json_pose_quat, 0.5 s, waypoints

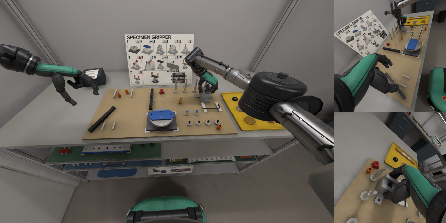R 655 -255 56, 0 -1 -100, -9 -100 1, 38, tips 15 20 124, 24 73 125, 6 73 125, -10 40 61, -21 40 55. L 481 285 184, -24 -24 -94, -70 71 -1, 62, tips 15 -8 125, 24 -85 125, 6 -85 125, -10 -40 66, -21 -39 60. Base. Head -3 40. Camera 147 -4 457, 67 -4 -74, -5 -100 1
{"right": {"position": [0.655, -0.255, 0.056], "rotation": [0.003, 0.999, -0.044, -0.001], "gripper": 0.038, "thumb": [0.015, 0.020, 0.124], "index": [0.024, 0.073, 0.125], "middle": [0.006, 0.073, 0.125], "ring": [-0.010, 0.040, 0.061], "little": [-0.021, 0.040, 0.055]}, "left": {"position": [0.481, 0.285, 0.184], "rotation": [0.157, 0.374, -0.911, 0.068], "gripper": 0.062, "thumb": [0.015, -0.008, 0.125], "index": [0.024, -0.085, 0.125], "middle": [0.006, -0.085, 0.125], "ring": [-0.010, -0.040, 0.066], "little": [-0.021, -0.039, 0.060]}, "base": [0.000, 0.000, 0.000], "head": [-0.052, 0.696]}

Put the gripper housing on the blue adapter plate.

{"right": {"position": [0.655, -0.254, 0.079], "rotation": [0.003, 0.999, -0.039, -0.005], "gripper": 0.023, "thumb": [0.018, 0.055, 0.113], "index": [0.022, 0.055, 0.121], "middle": [0.005, 0.056, 0.119], "ring": [-0.010, 0.041, 0.058], "little": [-0.021, 0.040, 0.053]}, "left": {"position": [0.480, 0.285, 0.183], "rotation": [0.156, 0.377, -0.910, 0.071], "gripper": 0.063, "ring": [-0.010, -0.040, 0.065]}, "head": [-0.051, 0.683]}
